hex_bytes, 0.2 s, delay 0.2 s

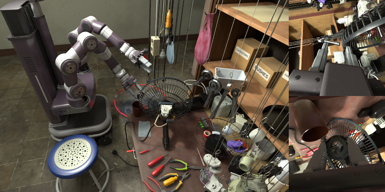R -34 763 940, 66 62 -42, 71 -33 62, 47. L 31 549 917, 65 17 -74, 12 94 33, 40. Camera 915, 0 64 77, 100 0 0

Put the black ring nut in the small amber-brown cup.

82978B7DE87884763EA127B379260C6D97B27D693B
